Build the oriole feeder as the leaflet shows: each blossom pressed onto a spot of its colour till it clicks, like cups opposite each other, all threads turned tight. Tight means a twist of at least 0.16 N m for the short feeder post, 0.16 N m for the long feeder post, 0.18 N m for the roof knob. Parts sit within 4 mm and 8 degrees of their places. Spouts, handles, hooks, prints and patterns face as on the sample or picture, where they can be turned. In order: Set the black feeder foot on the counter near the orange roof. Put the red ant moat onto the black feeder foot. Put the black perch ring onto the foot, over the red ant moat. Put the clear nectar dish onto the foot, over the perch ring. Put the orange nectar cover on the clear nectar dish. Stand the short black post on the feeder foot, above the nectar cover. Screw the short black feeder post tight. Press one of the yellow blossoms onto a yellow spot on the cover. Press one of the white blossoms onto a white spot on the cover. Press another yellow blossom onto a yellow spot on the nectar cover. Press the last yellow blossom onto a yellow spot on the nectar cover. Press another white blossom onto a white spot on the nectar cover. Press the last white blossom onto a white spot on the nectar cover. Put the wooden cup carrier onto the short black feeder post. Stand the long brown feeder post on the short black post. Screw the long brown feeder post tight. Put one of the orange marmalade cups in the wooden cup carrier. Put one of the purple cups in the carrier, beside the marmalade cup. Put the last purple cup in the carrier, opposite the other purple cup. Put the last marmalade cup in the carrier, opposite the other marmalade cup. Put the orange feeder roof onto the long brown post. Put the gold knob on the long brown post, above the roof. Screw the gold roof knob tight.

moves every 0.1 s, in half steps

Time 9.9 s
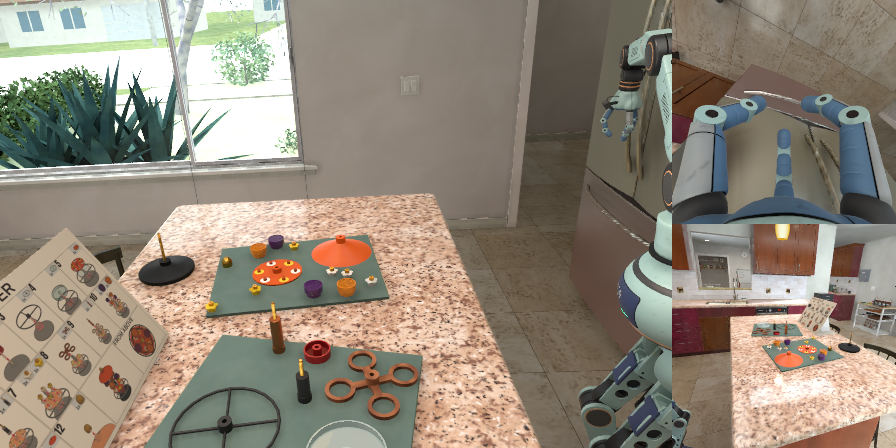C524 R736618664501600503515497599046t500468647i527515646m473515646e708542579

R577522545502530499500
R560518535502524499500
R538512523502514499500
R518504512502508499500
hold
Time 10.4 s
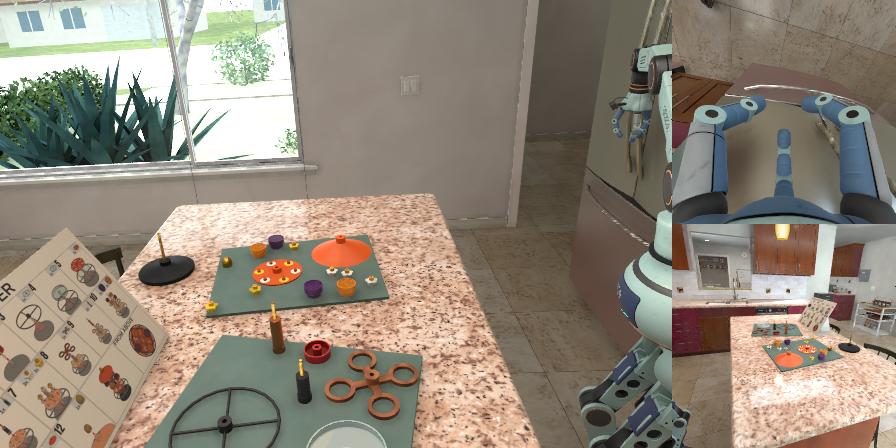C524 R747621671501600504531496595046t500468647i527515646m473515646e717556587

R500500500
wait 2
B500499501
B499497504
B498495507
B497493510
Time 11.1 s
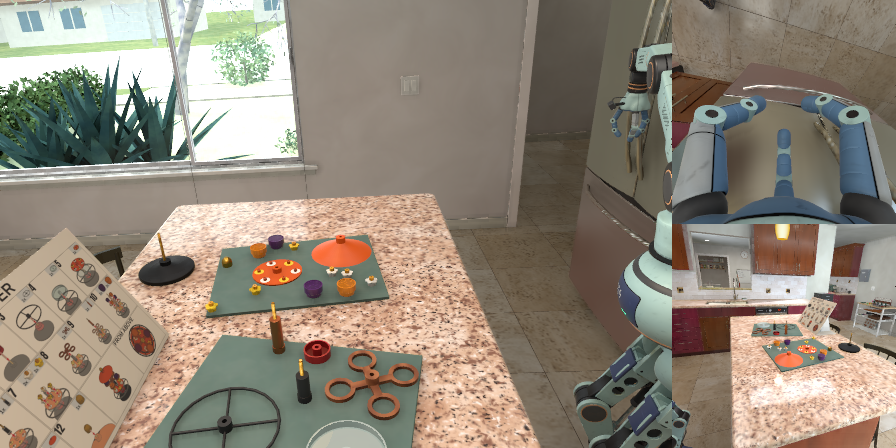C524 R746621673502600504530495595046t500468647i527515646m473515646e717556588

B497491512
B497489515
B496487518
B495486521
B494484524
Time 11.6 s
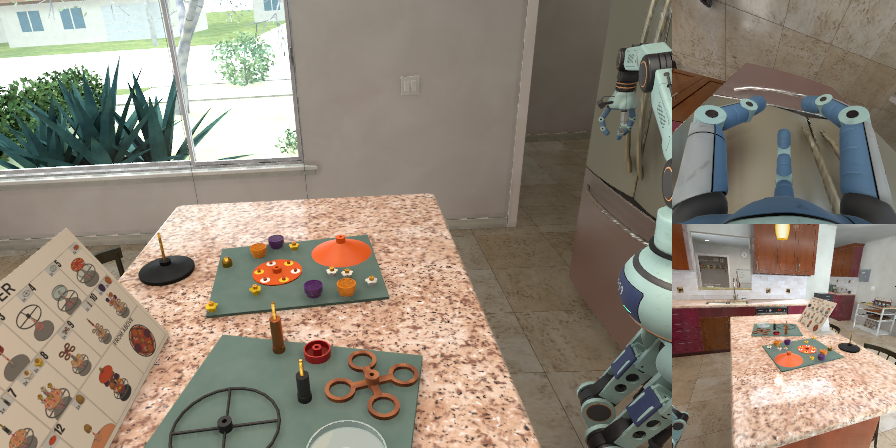C524 R740621681501600504524495597046t500468647i527515646m473515646e716556595

B494482526
B494479528
B493478530
B493476533
B492475536
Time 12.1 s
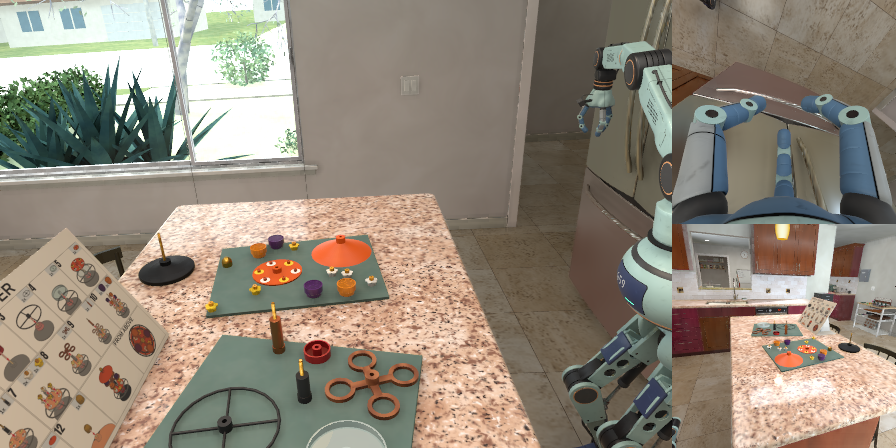C524 R727621696501600504513496599046t500468647i527515646m473515646e712556608

B491473538
B491472539
B491470542
B491469543
B490468545
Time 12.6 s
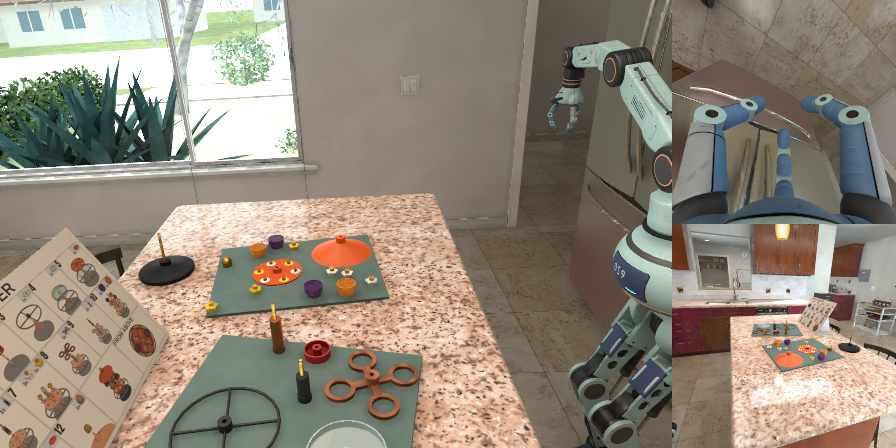C524 R706621713500600504498496600046t500468647i527515646m473515646e706556624

B490466547
B490465549
B489464550
B489463551
B489463552
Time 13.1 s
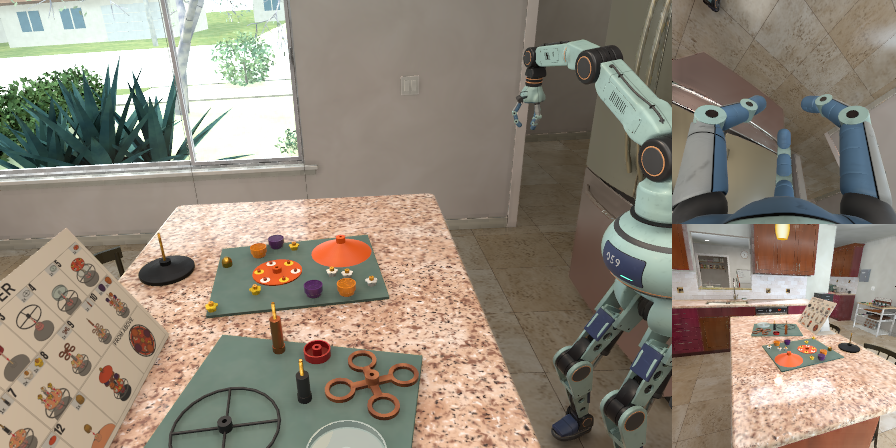C524 R678621730499600504479496598046t500468647i527515646m473515646e694556642

B489462554
B488461555
B488460555
B488460555
B488459557
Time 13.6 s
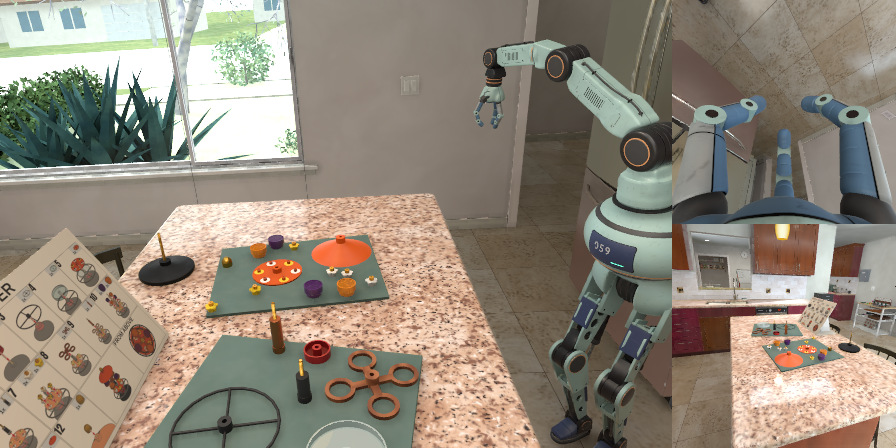C524 R643621742498600504459495591046t500468647i527515646m473515646e677556660

B488459557
B488459557
B488459558
B488459557
B488459557
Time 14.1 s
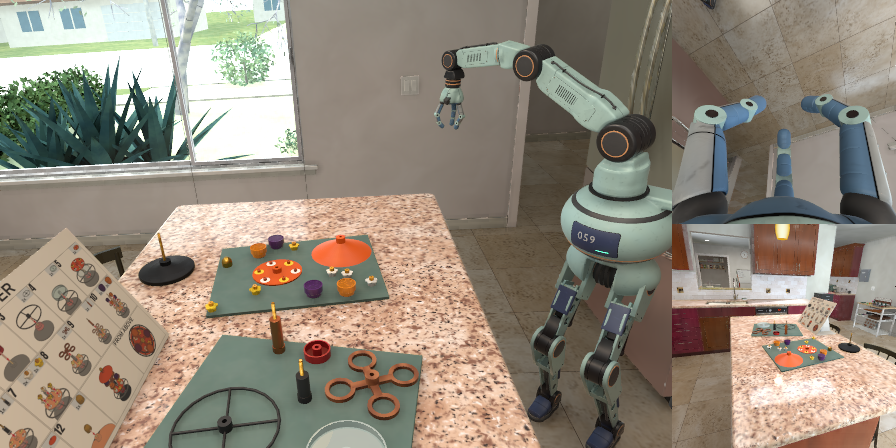C524 R605621747498600504440496580046t500468647i527515646m473515646e656556674

B488459557
B489459556
B489460555
B488461555
B488462554
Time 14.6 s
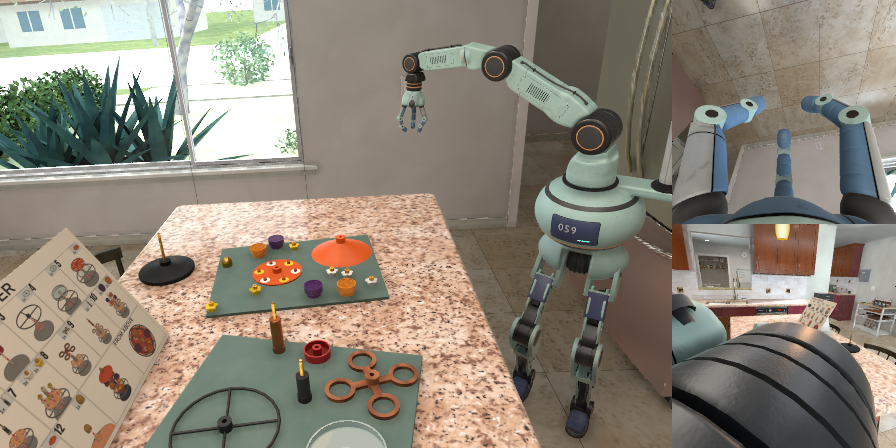C524 R567621743497600503425496566046t500468647i527515646m473515646e633556683

B489462554
B489463552
B489463551
B489464549
B490465548
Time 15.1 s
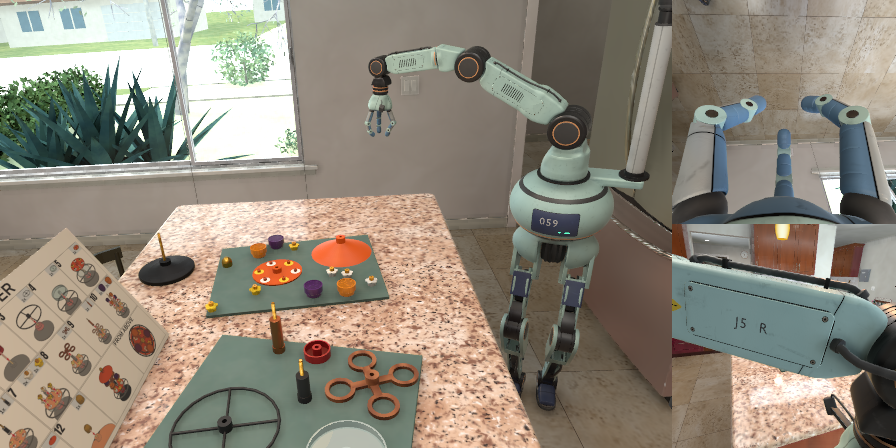C524 R534621733496600503413496549046t500468647i527515646m473515646e610556686

B490467546
B490468545
B491469543
B491471541
B491473539
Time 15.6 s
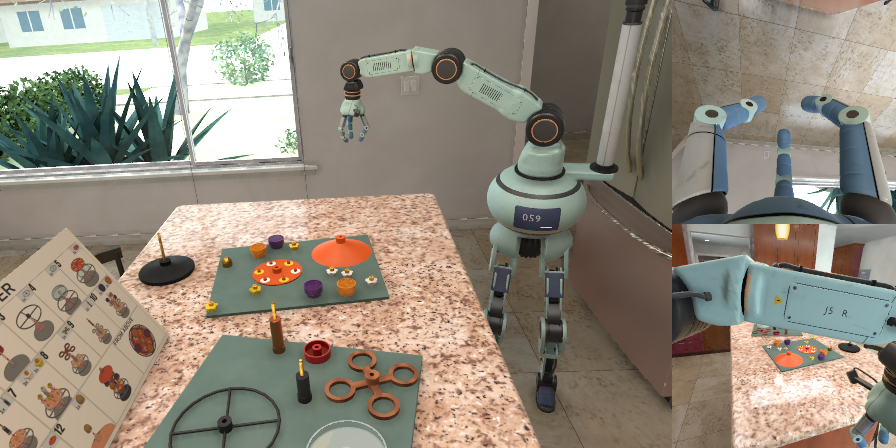C524 R507621719496600502406496534046t500468647i527515646m473515646e591556686

B492474537
B493475534
B493476532
B493478530
B493481528
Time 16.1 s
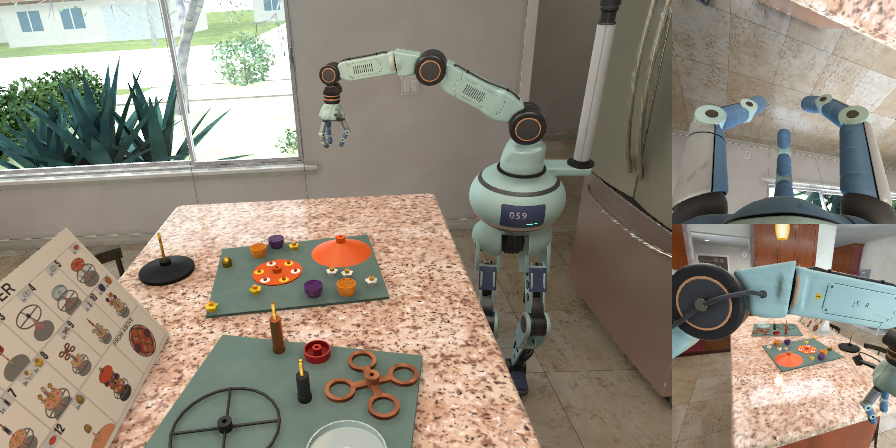C524 R489621705496600501402496522046t500468647i527515646m473515646e576556683

B494483525
B495484523
B495486520
B496488517
B497490514
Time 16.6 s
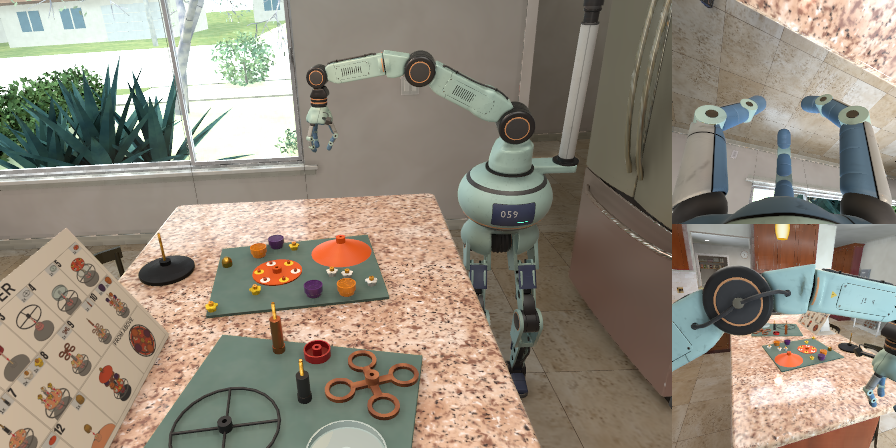C524 R478621695496600501401496514046t500468647i527515646m473515646e567556681

B497492511
B498494508
B499496506
hold
B499499503
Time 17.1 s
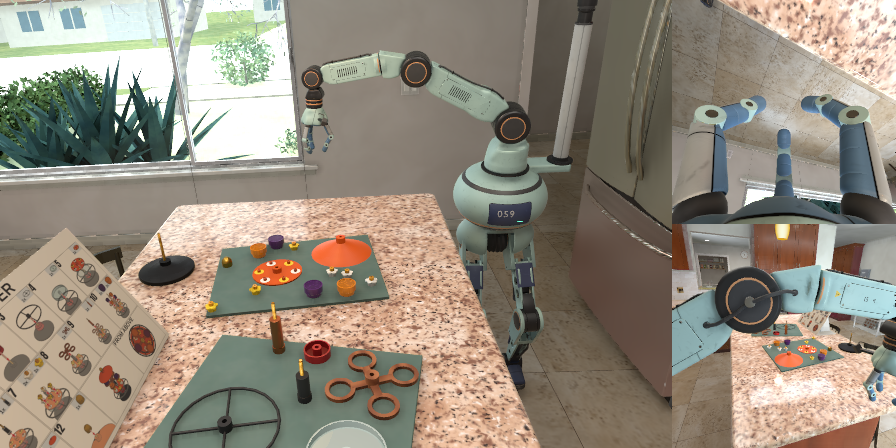C524 R475621692496600501401496511046t500468647i527515646m473515646e564556680

B497500506
B494500513
B491500520
B487499527
B485499533
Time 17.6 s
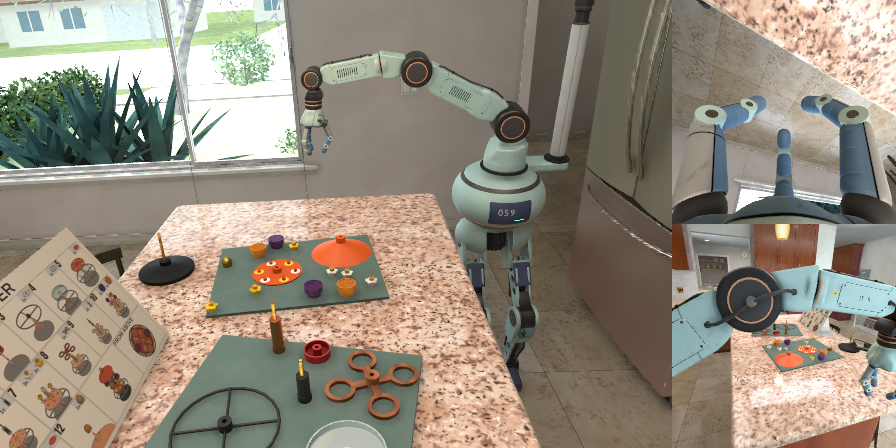C524 R474621685496600501400496505046t500468647i527515646m473515646e563556679

B482499540
B480499545
B477499551
B475499556
B472499562
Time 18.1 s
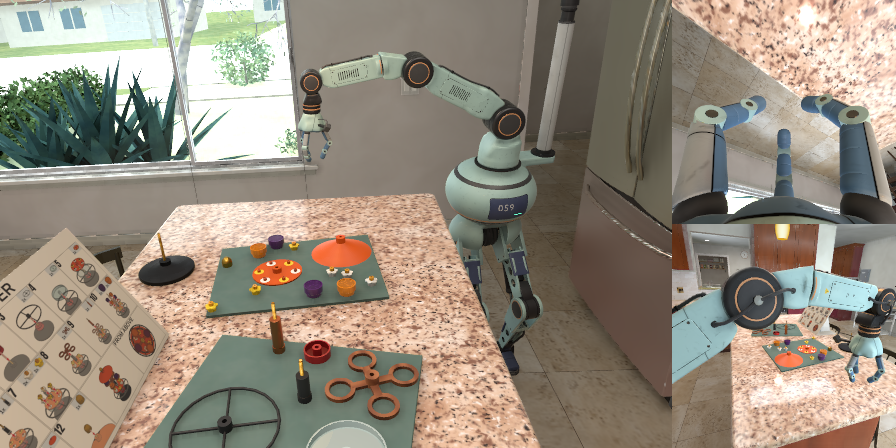C524 R474621666496600500401496487046t500468647i527515646m473515646e562556676

B470498566
B469498570
B468498573
B466498575
B464497579
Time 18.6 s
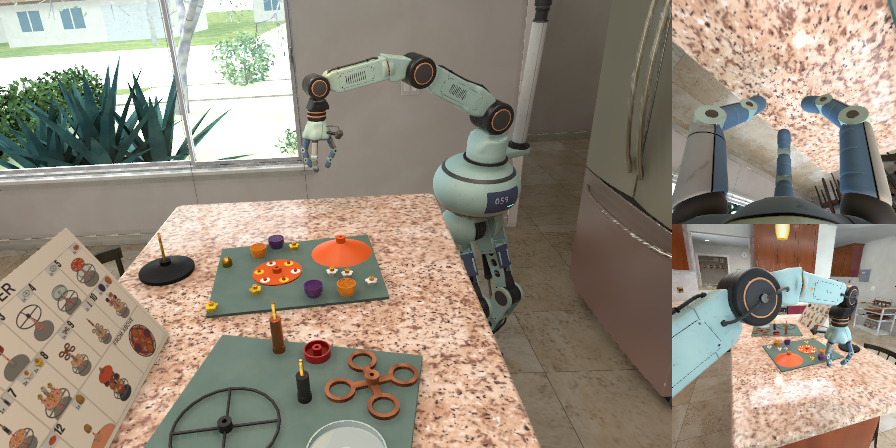C524 R480621638496600499408496461046t500468647i527515646m473515646e563556671

B464497581
B463497582
B463497582
B463497583
B463497584
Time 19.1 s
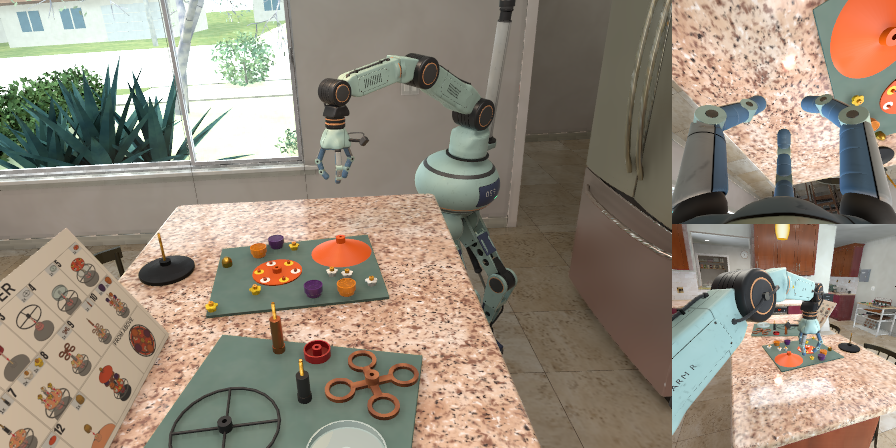C524 R495621609496600497425496434046t500468647i527515646m473515646e564556666

B463497584
B464497581
B464498580
B465498577
B466498575
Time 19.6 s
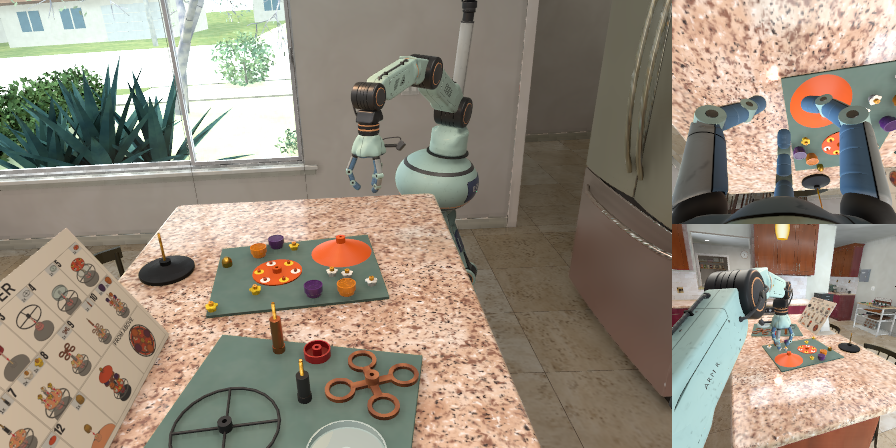C524 R519621586497600496449496414046t500468647i527515646m473515646e567556662

B469498570
B470498567
B472498562
B474499558
B477499553
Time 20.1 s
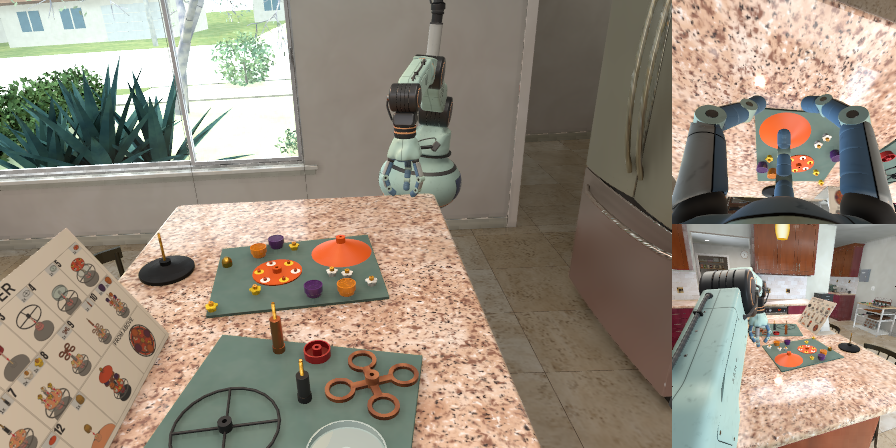C524 R542621574498600496472496404046t500468647i527515646m473515646e570556659

B479499546
B482499540
B485499534
B488500527
B491500521
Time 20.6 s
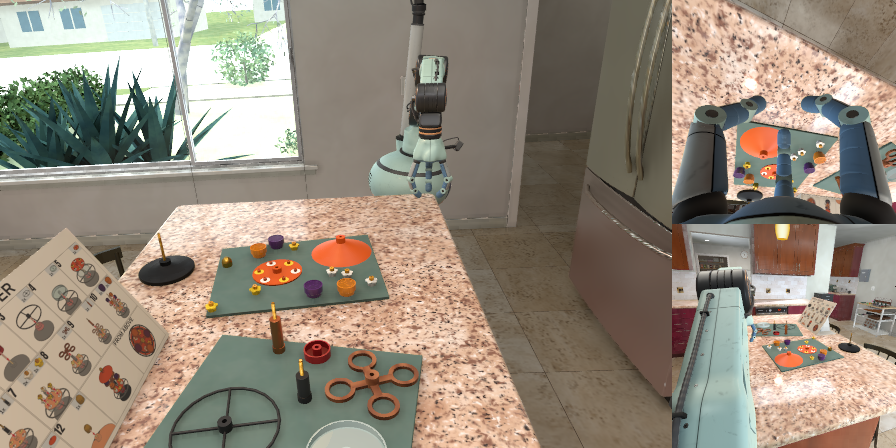C524 R557621570499600496486496401046t500468647i527515646m473515646e573556658

B493500514
B496500507
hold
hold
hold
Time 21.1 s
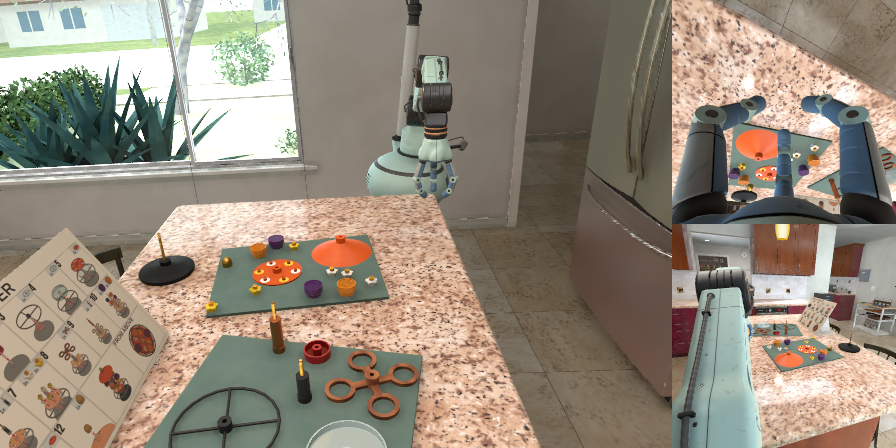C524 R560621569499600496489496401046t500468647i527515646m473515646e573556658

B498500500
B494500501
B489499501
B482498500
B476498500
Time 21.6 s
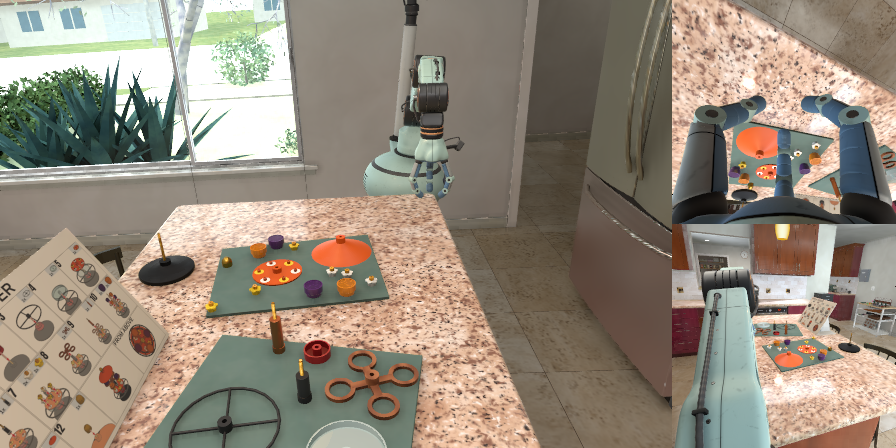C524 R556621569499600496489496401046t500468647i527515646m473515646e568556658

B471498501
B465497501
B460497501
B455497501
B450496502
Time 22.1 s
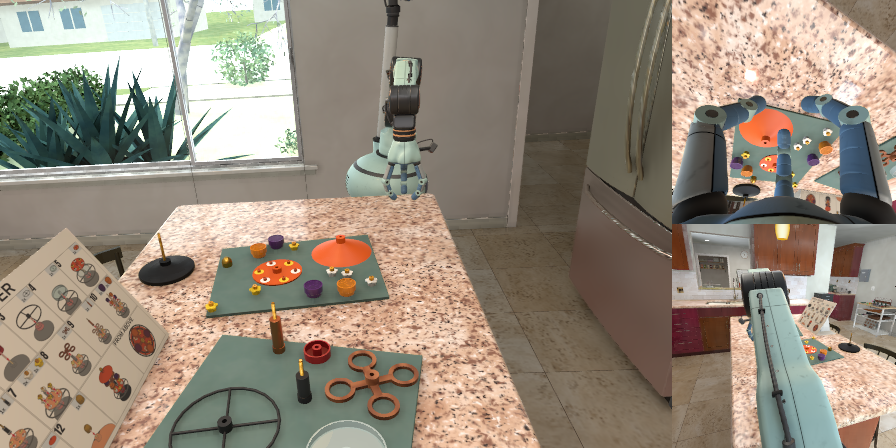C524 R537621569499600496489496401046t500468647i527515646m473515646e549556658

B447496502
B443495502
B439495501
B435495501
B433495502
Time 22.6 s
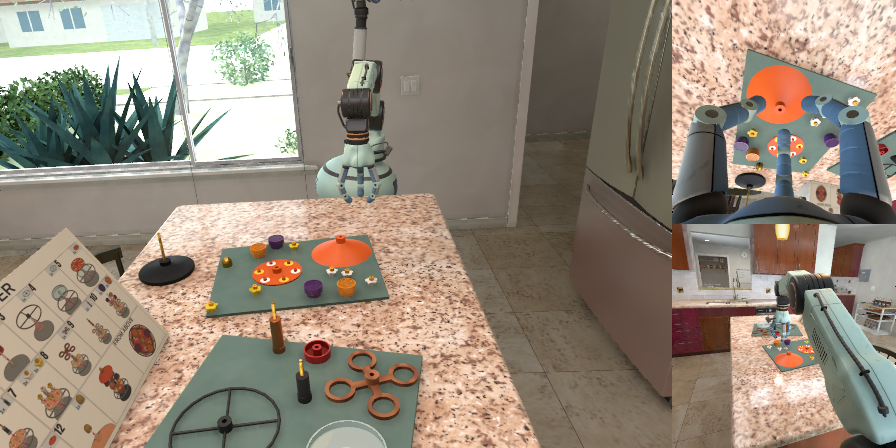C524 R505621568499600496490496401046t500468647i527515646m473515646e517556657

B431495502
B429494502
B428494502
B428494502
B428494502
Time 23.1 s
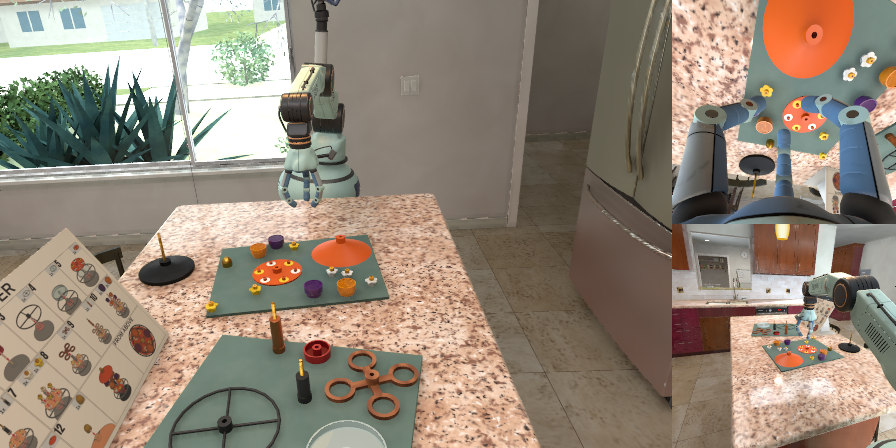C524 R467621567499600496490496401046t500468647i527515646m473515646e479556655

B427494502
B427495502
B429495502
B431494502
B434494502
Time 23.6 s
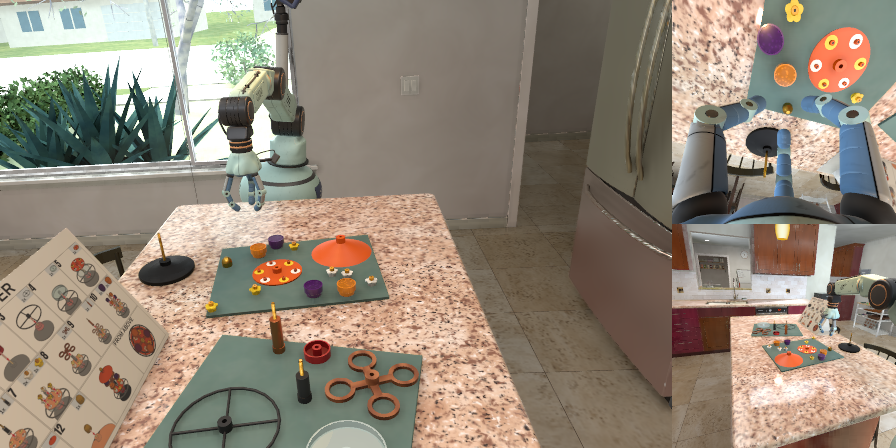C524 R429621565499600496491496401046t500468647i527515646m473515646e440556654

B436495502
B440496502
B443496501
B446496501
B451496501
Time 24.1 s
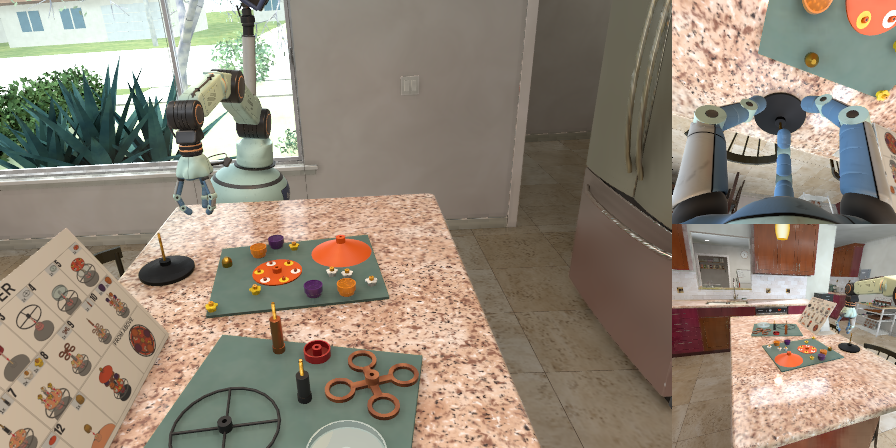C524 R397621564499600496492496400046t500468647i527515646m473515646e407556653

B456496501
B461497501
B467498501
B472498501
B477498501
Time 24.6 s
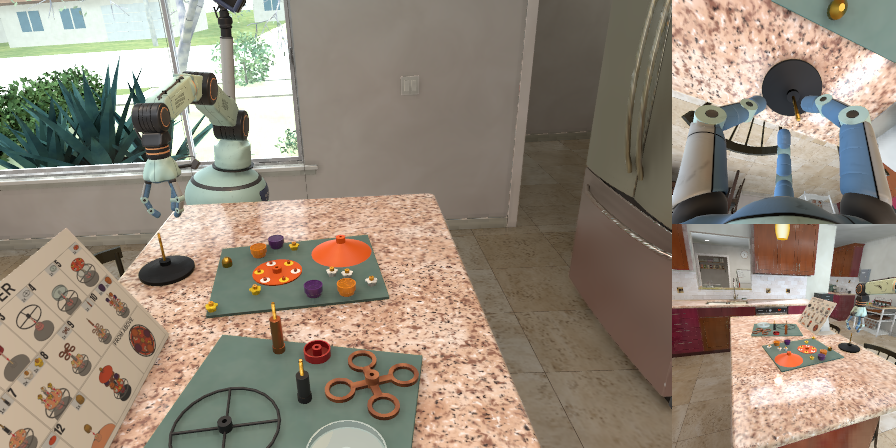C524 R378621563500600496492496400046t500468647i527515646m473515646e387556652

B483498501
B489499500
hold
hold
hold
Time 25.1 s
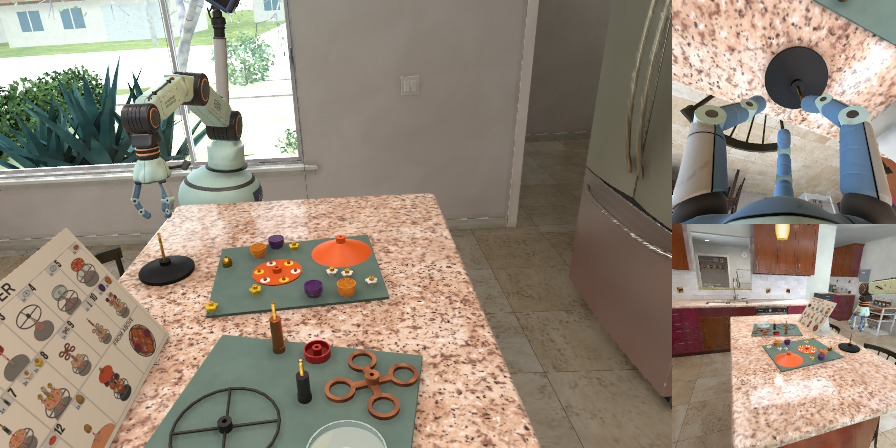C524 R373621562499600496492496400046t500468647i527515646m473515646e382556651

hold
hold
hold
hold
hold
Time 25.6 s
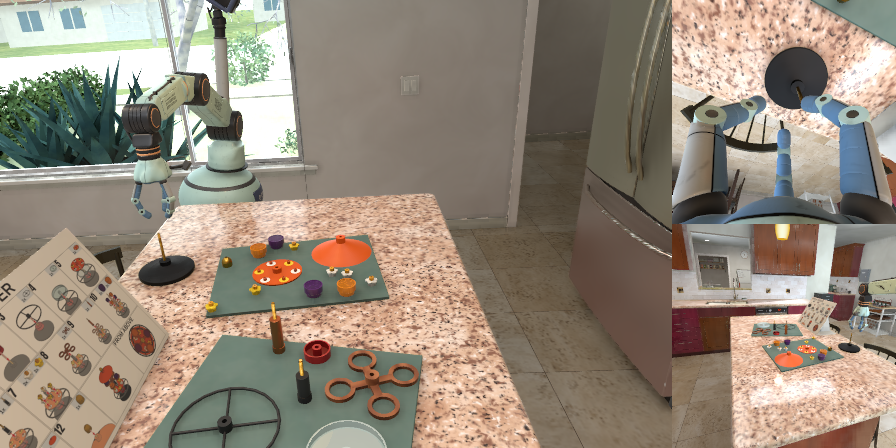C524 R373621562499600496492496400046t500468647i527515646m473515646e382556651

R499508490
R498514480
R499518473
R499516475
R500510485
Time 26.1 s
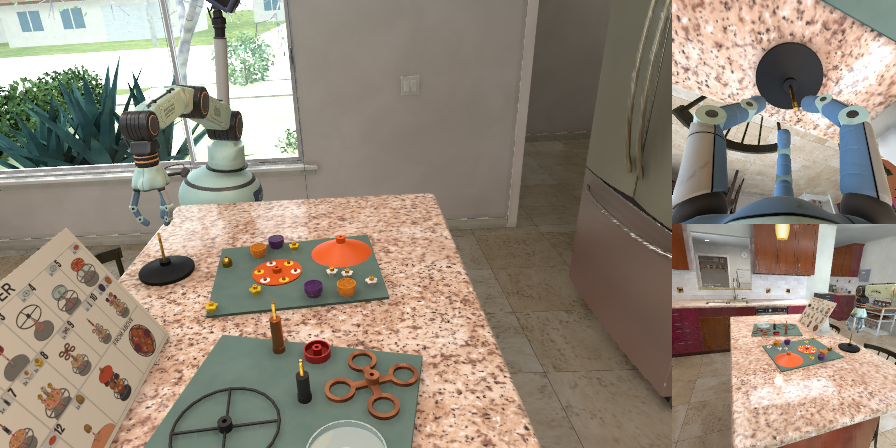C524 R373625557499600496492496400046t500468647i527515646m473515646e381565646

hold
hold
hold
hold
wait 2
R499506488498500499500
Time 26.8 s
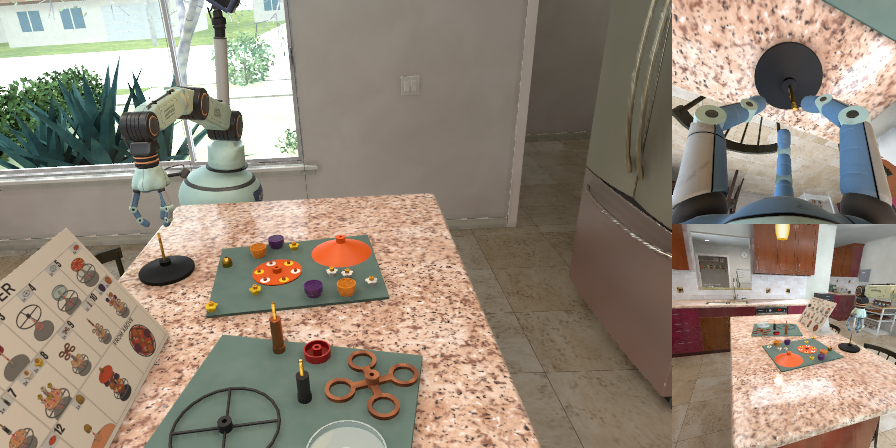C524 R373625557499600496492496400046t500468647i527515646m473515646e381566646

R498514478494500500500
R496528478
R498540484
R500554492502500499500
R501562498504500499500
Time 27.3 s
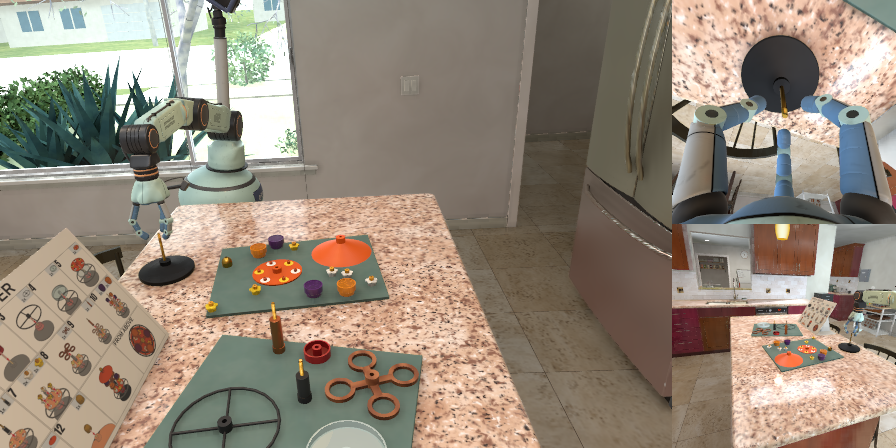C524 R372634552500600494492494401046t500468647i527515646m473515646e380575643

R502564499504500499500
R500560500504500499500
R500554500504500499500
R499546498504500501500
R500536500
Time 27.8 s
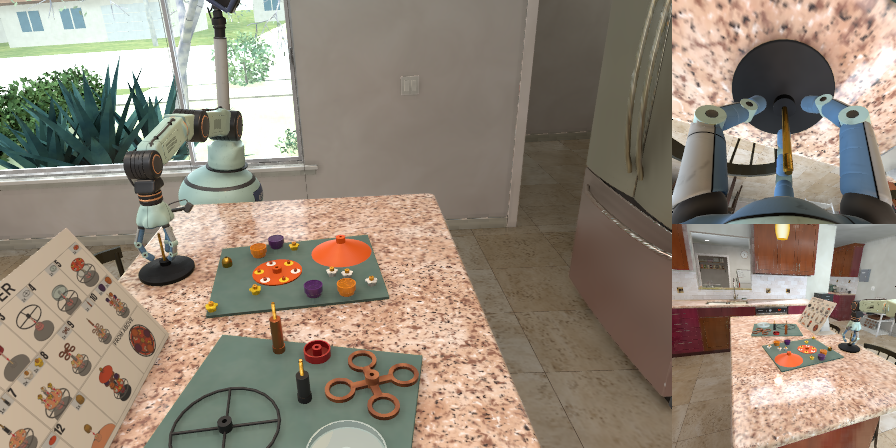C524 R372649552500600498492498400046t500468647i527515646m473515646e380584640

R500526500
R500510500
R500504500
hold
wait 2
R500502500t500512500i490494500m510494500
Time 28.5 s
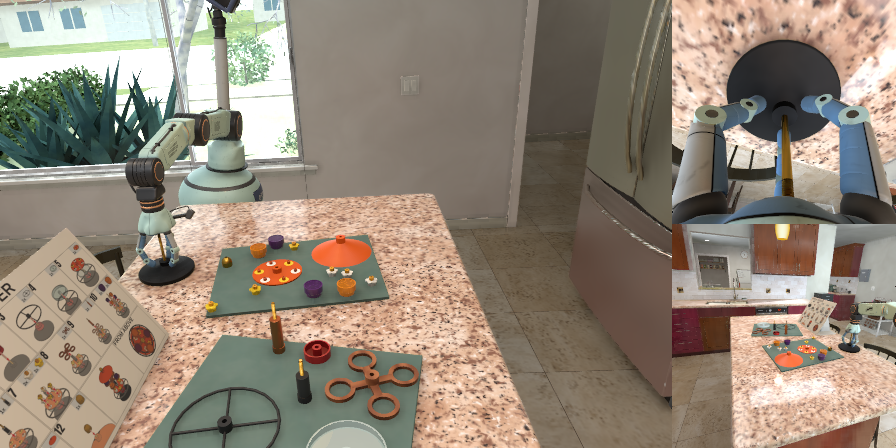C524 R372653552500600498492498400046t500468647i527515646m473515646e380585640

R500504500
Rt500512500i490494500m510494500
Rt500507497i491495496m509495496
Rt500515492i481489489m519489489
Rt500521488i474485482m526485482
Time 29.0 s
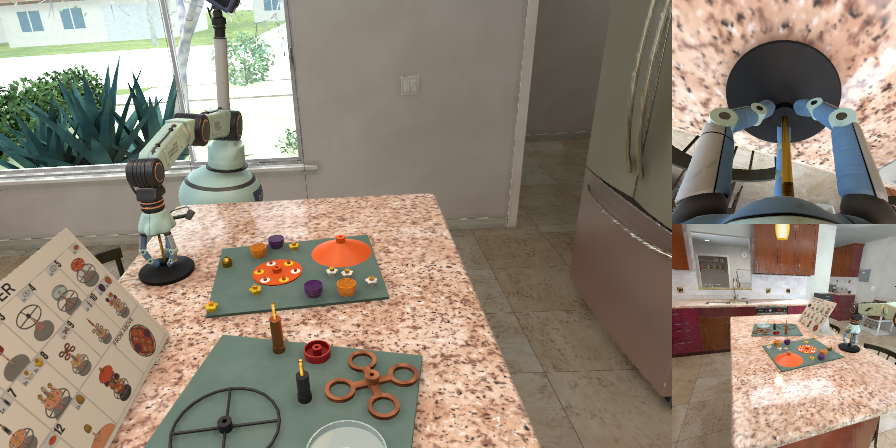C524 R372653552500600498492498400025t500480646i518510646m482510646e380586640

Rt500519490i475486484m524486484
Rt500520490i475486484m525486484
Rt500520489i474485483m526486483
Rt500521489
R500498500
R500496500
R500492500
R500490500t500523487i471484480m529484480
R500486500i471483479m529484479
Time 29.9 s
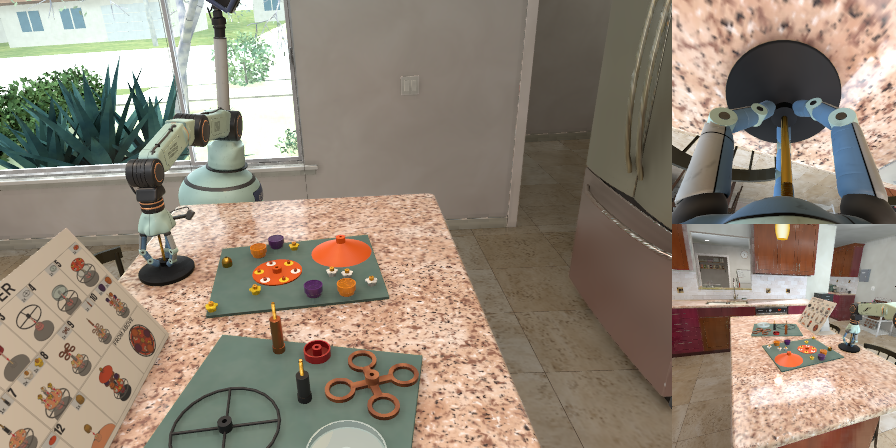C524 R372653552500600499492499400024t500481646i517510646m483510646e380586640

R500482500i471484479
R500480500
hold
R501480502
hold
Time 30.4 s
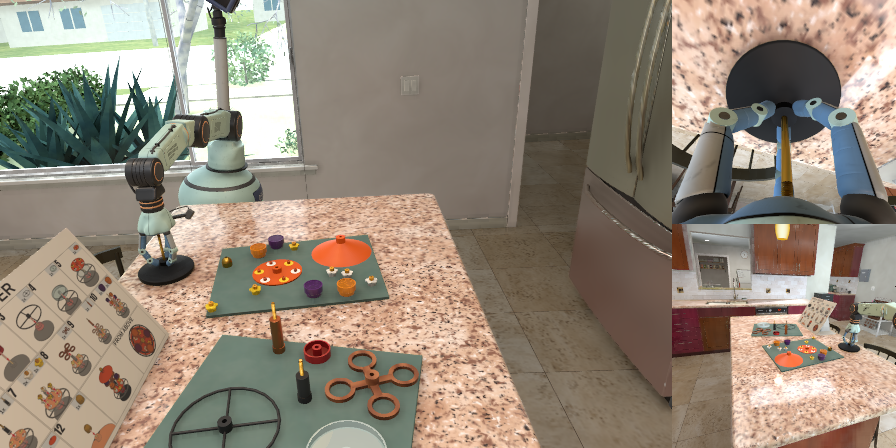C524 R372652552500600499492499400024t500481646i517510646m483510646e380586640

hold
hold
R499484513
R499482527
R502478545
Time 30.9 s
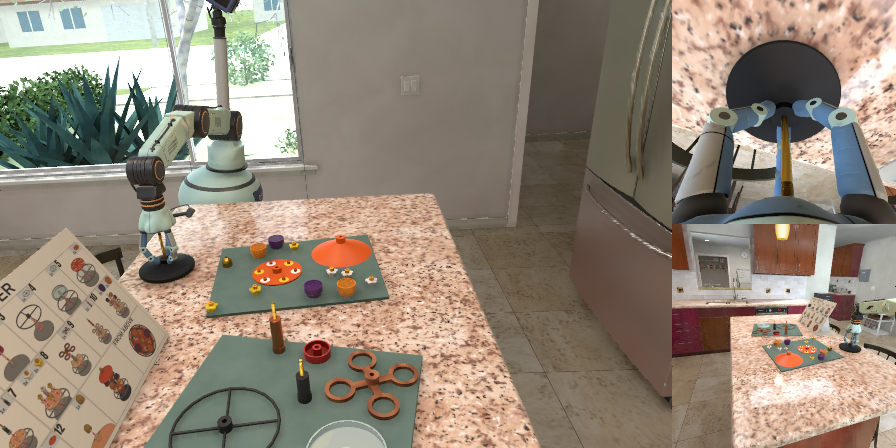C524 R372652555500600498492498400024t500481646i517510646m483510646e381579641

R502466560
R504468572
R503476578
R505484584
R505482582
